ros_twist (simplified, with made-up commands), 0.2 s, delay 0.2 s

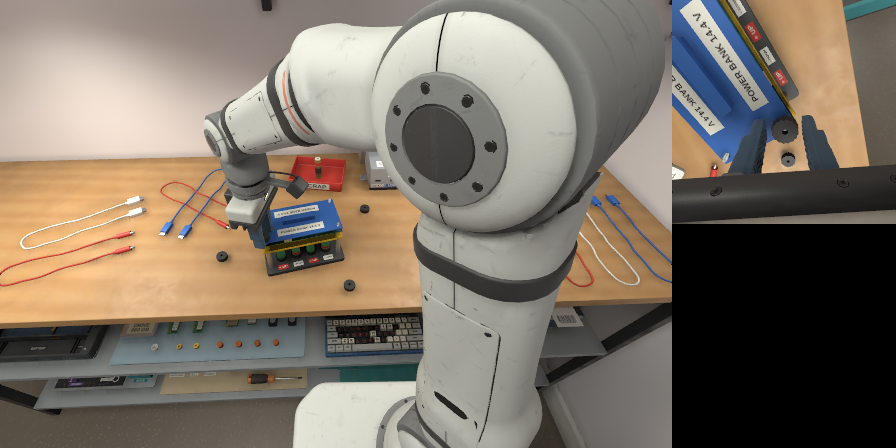R 395 286 118, 0 0 -100, -98 20 0, 33. Base. Camera 3 149 582, 67 -1 -74, -1 -100 0

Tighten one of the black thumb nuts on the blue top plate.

twist: {linear: {x: 0.000, y: 0.000, z: 0.002}, angular: {x: -0.02, y: 0.01, z: 2.21}}
gripper: {position: 0.033}
cmd_vel: {linear: {x: 0.000, y: 0.000}, angular: {z: 0.00}}
